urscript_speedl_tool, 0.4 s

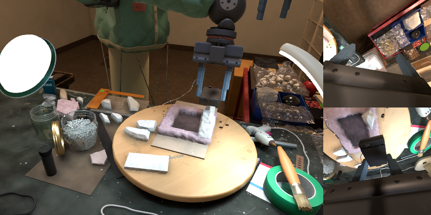R 132 259 512, -10 94 -32, 95 -1 -30, 49. L 395 120 867, 0 100 0, 88 0 47, 110. Camera 1189, 2 51 86, 100 -3 0

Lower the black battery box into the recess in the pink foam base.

speedl(in_tool([0.062, -0.126, 0.067, 0.01, 0.01, 0.03]), a=5) # right
rq_move(159) # right
speedl(in_tool([0.000, -0.002, -0.001, 0.00, 0.00, 0.00]), a=5) # left
rq_move(0) # left
